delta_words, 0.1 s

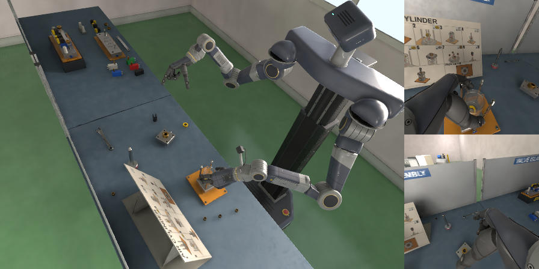R -37 789 964, -6 79 -61, -100 0 9, 72, tips 15 -12 123, 15 105 124, 6 43 75, -10 40 69, -21 39 61. L 148 1005 632, -37 74 57, 83 -1 55, 69, tips 15 -4 125, 24 -89 125, 7 -88 125, -10 -41 65, -21 -39 60. Base. Camera 1122, 9 76 65, 99 -11 0

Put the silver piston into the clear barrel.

R left 16 down 12 near 22 tipnear 1 cw 2 close 17t500512502i500483502m500500499r500501496l500501499 L up 30 near 1 open 1t500500500i500500500m500500500r500501500l500500499 B500500500
